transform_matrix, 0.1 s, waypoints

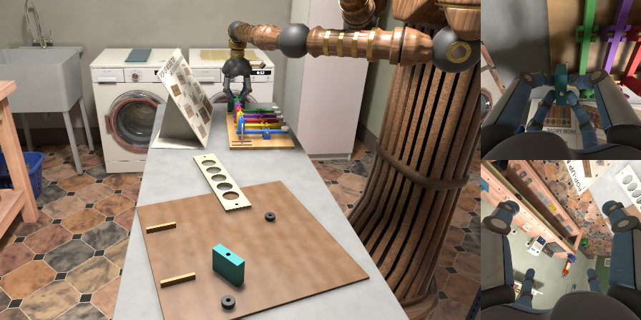R 773 -207 614, 57 3 -82, -1 100 3, 195, tips 0 -110 179, 109 0 179, 0 109 179, -109 0 179. L 503 -465 87, 0 0 -100, -57 82 0, 30, tips 0 26 177, 24 -1 177, 1 -24 177, -26 1 176. Base. Camera 897 1077 611, -23 -85 -46, -97 25 3
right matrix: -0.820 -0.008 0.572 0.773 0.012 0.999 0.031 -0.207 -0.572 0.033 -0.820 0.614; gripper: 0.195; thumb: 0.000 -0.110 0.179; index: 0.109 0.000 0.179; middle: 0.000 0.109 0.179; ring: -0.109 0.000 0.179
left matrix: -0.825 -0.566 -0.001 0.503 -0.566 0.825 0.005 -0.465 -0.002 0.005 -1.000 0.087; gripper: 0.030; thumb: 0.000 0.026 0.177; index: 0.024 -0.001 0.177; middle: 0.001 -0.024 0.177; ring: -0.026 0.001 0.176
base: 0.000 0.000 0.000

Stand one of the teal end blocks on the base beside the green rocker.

right matrix: -0.827 -0.008 0.562 0.774 0.008 1.000 0.026 -0.207 -0.562 0.026 -0.827 0.614
left matrix: -0.822 -0.570 0.000 0.502 -0.570 0.822 0.004 -0.465 -0.002 0.003 -1.000 0.085; gripper: 0.015; thumb: 0.000 0.015 0.172; index: 0.007 0.009 0.167; middle: -0.007 -0.013 0.171; ring: -0.012 -0.007 0.169
base: 0.000 0.000 -0.001
